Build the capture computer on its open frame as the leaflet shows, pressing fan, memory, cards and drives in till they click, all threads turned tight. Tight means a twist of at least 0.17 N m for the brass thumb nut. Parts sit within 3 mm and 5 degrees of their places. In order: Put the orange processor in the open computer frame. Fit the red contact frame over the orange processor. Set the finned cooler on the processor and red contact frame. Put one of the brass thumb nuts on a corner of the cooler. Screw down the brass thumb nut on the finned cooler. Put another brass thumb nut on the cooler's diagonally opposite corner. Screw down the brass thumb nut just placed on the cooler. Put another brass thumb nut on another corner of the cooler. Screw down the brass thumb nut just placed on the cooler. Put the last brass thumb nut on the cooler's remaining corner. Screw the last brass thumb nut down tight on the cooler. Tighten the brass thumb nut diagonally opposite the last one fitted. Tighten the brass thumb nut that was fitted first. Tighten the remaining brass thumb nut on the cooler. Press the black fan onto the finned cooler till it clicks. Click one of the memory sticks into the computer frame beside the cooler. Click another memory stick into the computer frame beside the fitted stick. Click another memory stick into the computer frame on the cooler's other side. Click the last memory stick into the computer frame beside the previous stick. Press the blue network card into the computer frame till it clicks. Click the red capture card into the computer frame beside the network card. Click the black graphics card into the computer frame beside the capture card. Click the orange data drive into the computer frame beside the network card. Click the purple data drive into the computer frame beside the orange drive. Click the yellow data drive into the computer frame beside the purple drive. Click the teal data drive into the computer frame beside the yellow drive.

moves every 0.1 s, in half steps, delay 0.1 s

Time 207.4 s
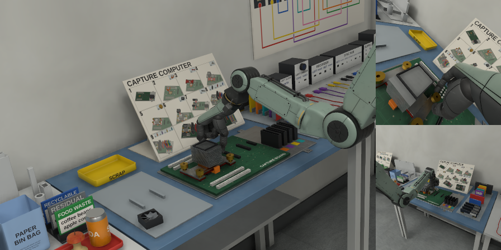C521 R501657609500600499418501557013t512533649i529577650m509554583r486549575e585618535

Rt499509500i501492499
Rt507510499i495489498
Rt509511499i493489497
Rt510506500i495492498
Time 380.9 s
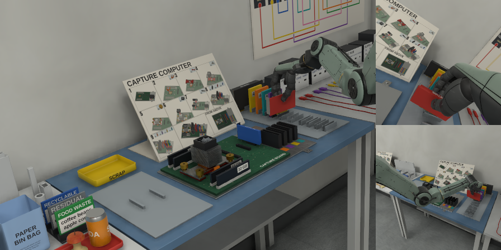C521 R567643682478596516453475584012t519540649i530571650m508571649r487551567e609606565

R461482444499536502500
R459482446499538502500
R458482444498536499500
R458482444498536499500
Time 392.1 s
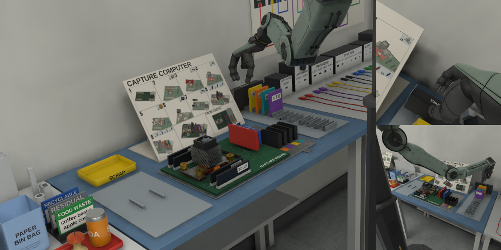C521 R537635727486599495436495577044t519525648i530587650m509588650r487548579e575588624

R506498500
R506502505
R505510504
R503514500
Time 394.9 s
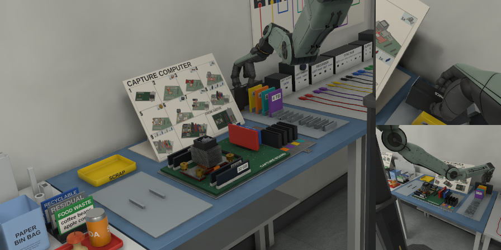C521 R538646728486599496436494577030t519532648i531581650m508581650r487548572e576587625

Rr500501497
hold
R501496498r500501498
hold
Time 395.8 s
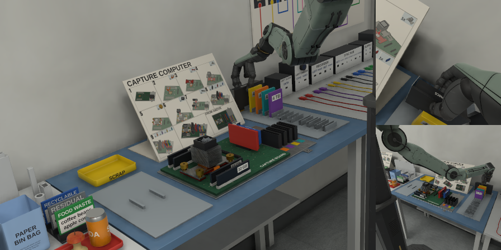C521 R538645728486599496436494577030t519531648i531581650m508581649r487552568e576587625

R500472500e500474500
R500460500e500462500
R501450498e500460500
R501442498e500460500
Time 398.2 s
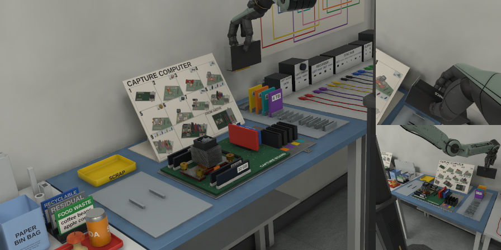C521 R538603728486599496436494577030t519531648i531581650m508581650r487552568e576545625

hold
R501476493500502500500
R499460486500506500500
R499468470500510500500
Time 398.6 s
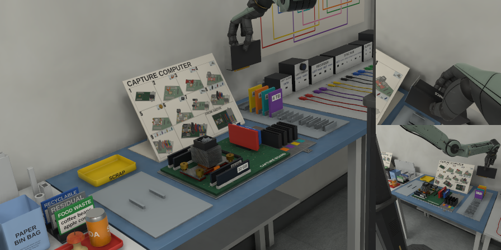C521 R538601727486599495436494577030t519531648i531581650m508581650r487552568e576546624

R499484455500514500500
R499496442500518500500
R497504432500522500500
R496512424500524500500
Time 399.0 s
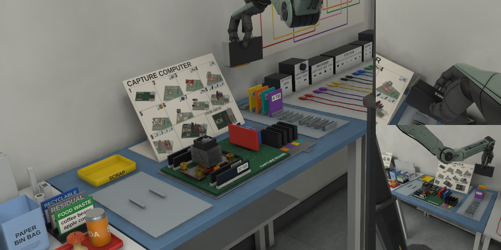C521 R538597719485599498445494583030t519531648i531581650m508581650r487552568e575558613

R497514417500528500500
R498516409497530500500
R496518402497530500500
R494520398498532499500
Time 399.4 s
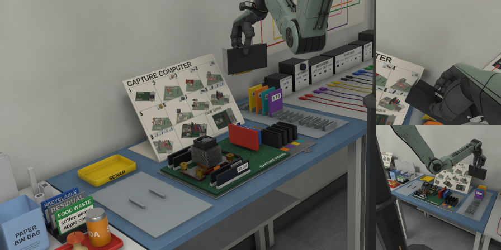C521 R537600701485599501464494593030t519531648i531581650m508581650r487552568e574573593

R492522397498534499500
R491522399498536499500
R488520399498536499500
R486520402498534499500
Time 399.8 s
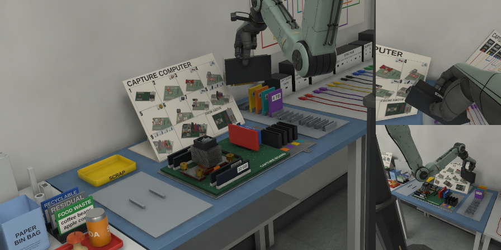C521 R536605679485599505489494599030t519531648i531581650m508581650r487552568e574583569

R483522405498534499500
R481524408497536500500
R479524410497536500500
R475522414498536499500
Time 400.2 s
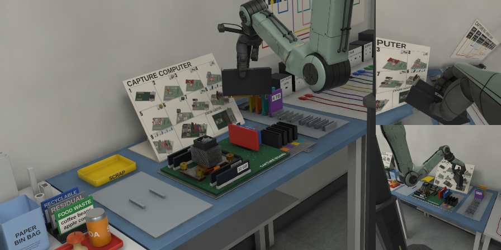C521 R532610658487599508517494598030t519531648i531581650m508581650r487552568e577586551

R473522417498536499500
R472522419498534499500
R470522420498534499500
R468522423497536500500
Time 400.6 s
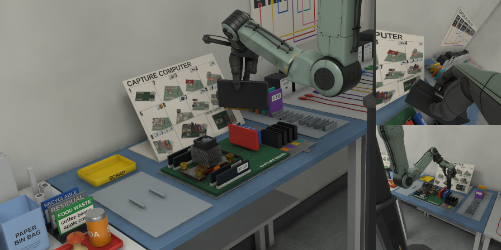C521 R527615639489599512543494590030t519531648i531581650m508581650r487552568e581587543

R468522423497536500500
R468522423497536500500
R471526432496532499500
R475530443497526497500
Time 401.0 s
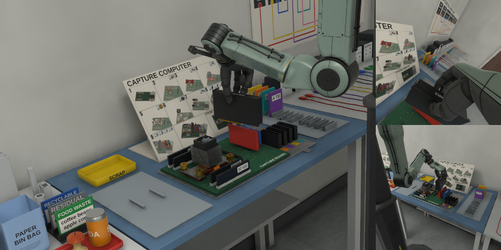C521 R520620622492599515566494575030t519531648i531581650m508581650r487552568e579587544

R482546462498516499500i498486496m500488496
R491566479497508500500
R496568492
R500552497
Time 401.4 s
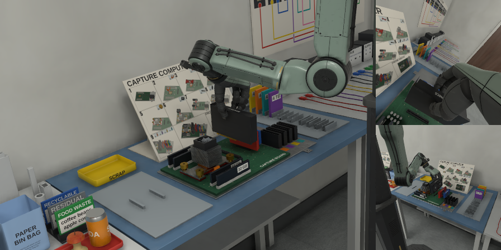C521 R517631613494599515576494565030t519531648i531580650m508581650r487552568e577586545

R501530498
hold
hold
R502500501497502497500
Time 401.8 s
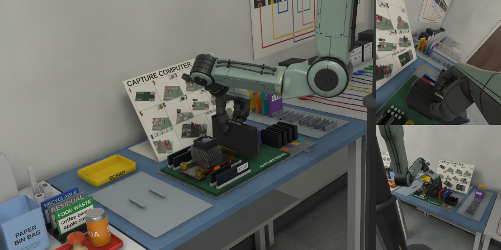C521 R517639613494599514576495565030t519531648i531580650m509581650r487552568e577586544

R502506504495502496500
R502508504495502496500
R503508503495502496500
R503510500
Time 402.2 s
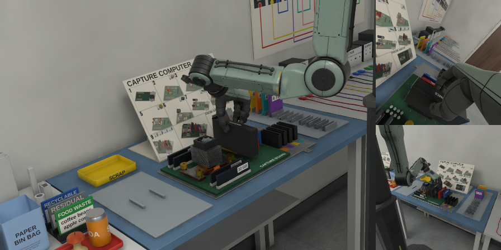C521 R517640614497599512577495564030t519531648i531580650m509581650r487552568e575586545

R501510498
hold
R500500500
hold
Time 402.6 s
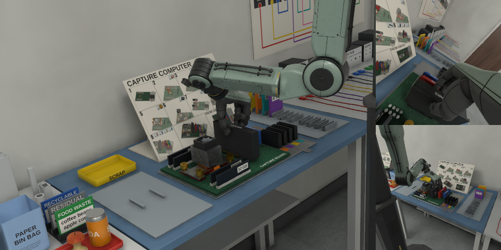C521 R518642614498599511577495564030t519531648i531580650m509581650r487552568e575586546

hold
R500504500t503530491i497484496m499486495
R500510500t505540484i497478493m499480492
R498512499t505541483m499480491
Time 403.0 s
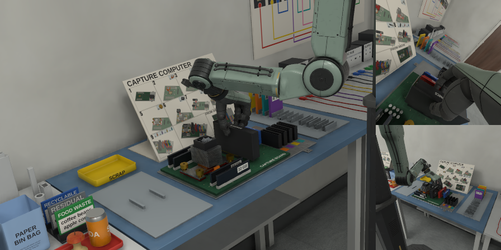C521 R518643614498599511577495564030t519531648i530580650m509581650r487552568e575586546

R498520499t506542483i498477492m499479491
R500526500
R500530500
R498536499
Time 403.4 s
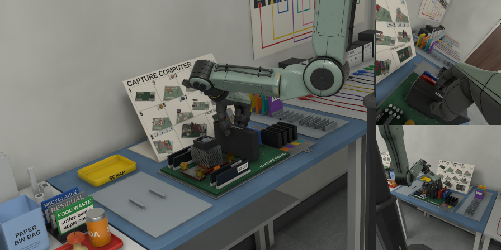C521 R518644614497599512577495564029t519533648i531580650m509581650r487552568e575586546

R497540500
hold
hold
R497528500
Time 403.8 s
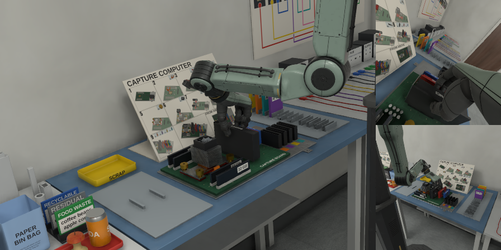C521 R518644614497599512577495563029t519533648i531581650m509581649r487552568e575586546

R497516500
R499506502
R500500500t504532489i498483495m498483494
R500500500t501512497i499494499m499494498
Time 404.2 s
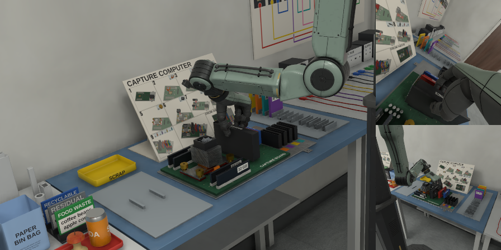C521 R518644614497599511577495564029t519532648i531580650m509581649r487552568e575586546

Rt500500499i500501500m501500500
Rm501501500
Rt500501500i500501500
Rt500501500i500501500m500501500
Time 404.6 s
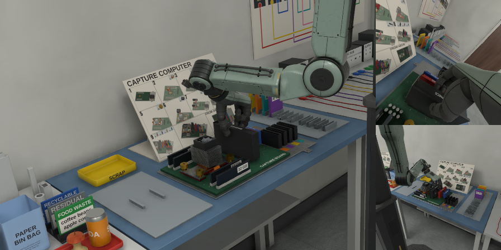C521 R518644614498599511577495564033t519530648i531582650m510582650r487552568e575586546

Rt500499500i500503500m500503500
Rt500495500i500506500m499505500r500499503
Rt500494500r500497507
Rt500497501i500502500m499501500r500497508
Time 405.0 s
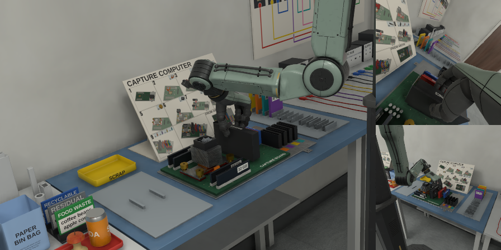C521 R518644614498599511577495564038t519528648i531586650m510586650r487551569e575586546

R500498500i499499500r500499506
R500486500r500500505
R500476500r500500503
R500482500
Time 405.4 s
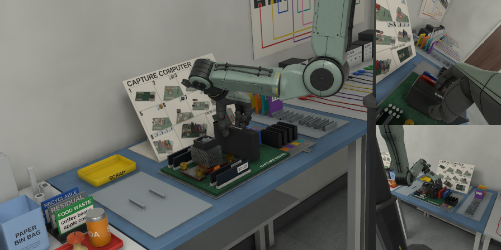C521 R517642614498599511577495564043t519525649i531587650m509587650r487549577e575586546

Rr500500501
hold
hold
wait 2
R500502500
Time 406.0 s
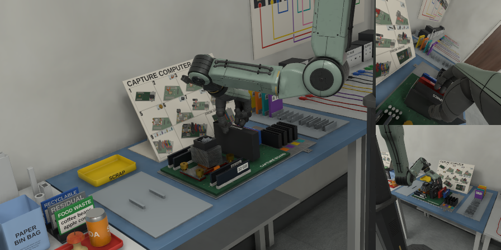C521 R517640614498599511577495564043t519525649i530587650m509587650r487549580e575586546

hold
hold
hold
R502480507500498500500t500504500i500497500m500496500
R504460514500494500500t500508500i500493500m500493500
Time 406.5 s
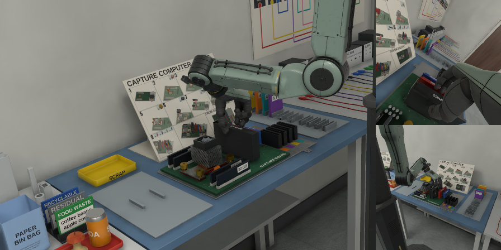C521 R517640614498599511577495564043t519525649i530587650m509587650r487549580e575586546

R511464530501486498500t500511500i500491500m500490500
R520478548501478498500t500505500i500490500m500495500
R527492564503470500500t500505500i500495500m500495500
R531500575504466498500t500503499i500499499m499498499
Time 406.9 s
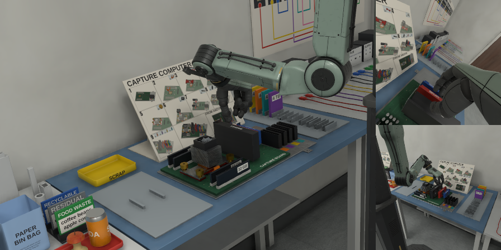C521 R520633620497599510570494572024t519535649i530577650m509578650r487549580e577586545

R533502582505464497500t502517495i499494498m499491497r500500498
R532502584505462497500t500502500i500499500m500498500r500499500
R533502582505462497500t501509498i500496500m500496499r500500499
R533502582505462497500t499493502i501503501m500503501r500500501
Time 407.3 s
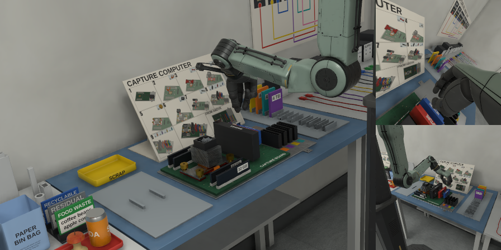C521 R526633638496599511547492588008t520545647i530572649m508571648r487549579e580587544

R533502582504462498500i501501501m500502501
R532502584506462500500
R532502584507464498500
R532502584505464497500
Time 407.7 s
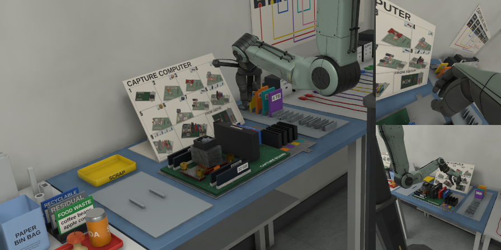C521 R533634656494599512520490597016t519539648i531574650m508574650r487548579e580587546

R532500584504462498500
R533502582504462498500
R533502585506462500500
R533500585506464500500
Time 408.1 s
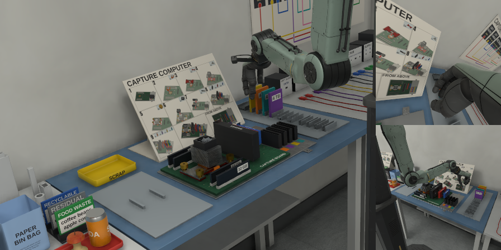C521 R540634674493599512491487599017t519538648i531574650m508574650r487549580e577586556

R533500585504464498500
R532498584504462498500
R532496584504462498500
R533494582504464498500
